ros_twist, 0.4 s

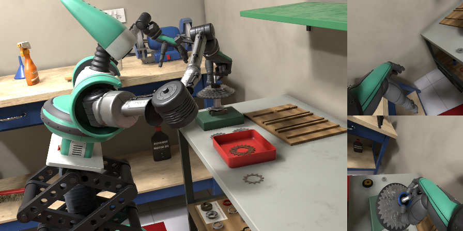R 512 -105 967, -3 4 -100, 71 70 1, 22, tips 17 21 107, 17 71 108, 6 45 64, -10 42 58, -22 42 53. L 453 298 985, 0 -1 -100, -100 0 0, 96, tips 15 12 123, 21 -106 124, 4 -106 125, -13 -107 122, -28 -104 102. Base. Camera 109 -1364 1315, 18 93 -32, 97 -22 -12

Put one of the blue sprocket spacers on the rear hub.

right_twist: {linear: {x: -0.001, y: 0.000, z: -0.013}, angular: {x: 0.00, y: 0.00, z: 0.00}}
right_gripper: {position: 0.007}
right_thumb: {thumb_x: 0.000, thumb_y: 0.000, thumb_z: 0.000}
right_index: {index_x: 0.000, index_y: 0.000, index_z: 0.000}
right_middle: {middle_x: 0.000, middle_y: 0.000, middle_z: 0.000}
right_ring: {ring_x: 0.000, ring_y: 0.000, ring_z: 0.000}
right_little: {little_x: 0.000, little_y: 0.000, little_z: 0.000}
left_twist: {linear: {x: 0.000, y: 0.000, z: 0.000}, angular: {x: 0.00, y: 0.00, z: 0.00}}
left_gripper: {position: 0.096}
left_thumb: {thumb_x: 0.000, thumb_y: 0.000, thumb_z: 0.000}
left_index: {index_x: 0.000, index_y: 0.000, index_z: 0.000}
left_middle: {middle_x: 0.000, middle_y: 0.000, middle_z: 0.000}
left_ring: {ring_x: 0.000, ring_y: 0.000, ring_z: 0.000}
left_little: {little_x: 0.000, little_y: 0.000, little_z: 0.000}
cmd_vel: {linear: {x: 0.000, y: 0.000}, angular: {z: 0.000}}
